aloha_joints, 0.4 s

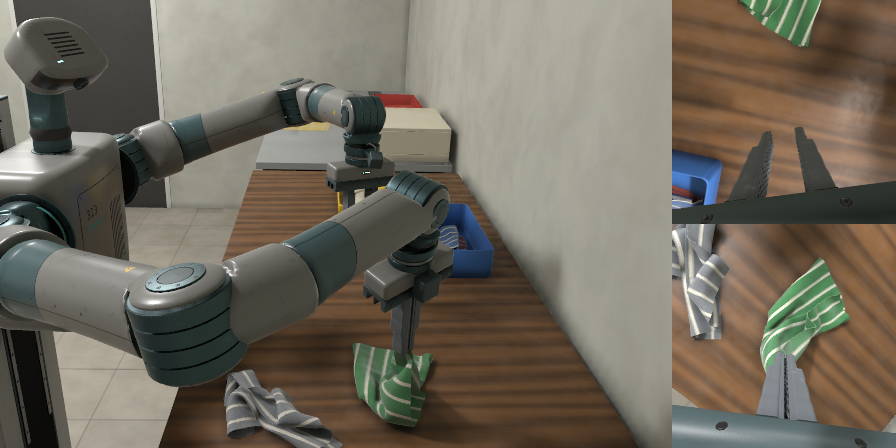R joints 102 41 -90 91 -73 86 -79, 651 -197 148, 2 24 -97, 76 62 17, 2. L joints 106 36 -91 104 -76 95 4, 581 166 161, 0 0 -100, -90 -44 0, 30. Torso joints 569. Base. Camera 567 -1032 676, -3 93 -37, 100 4 2
[1.845, 0.629, -1.583, 1.809, -1.322, 1.662, 0.072, 0.23, 1.779, 0.719, -1.579, 1.597, -1.273, 1.494, -1.380, 0.01, 0.569, 0.000, 0.000, 0.000]

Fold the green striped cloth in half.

[1.809, 0.524, -1.566, 1.727, -1.356, 1.655, -0.158, 0.23, 1.690, 0.826, -1.577, 1.574, -1.273, 1.444, -1.447, 0.00, 0.569, 0.000, 0.000, 0.000]
